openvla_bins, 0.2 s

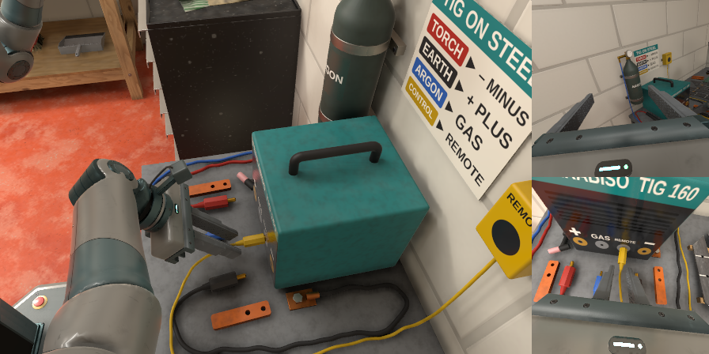R -65 123 693, 61 40 68, 21 75 -62, 28. L -194 -429 696, 95 28 -9, -29 80 -53, 128. Camera 670, 1 -64 -77

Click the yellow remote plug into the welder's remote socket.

128 128 128 128 128 128 25 128 128 128 128 128 128 255
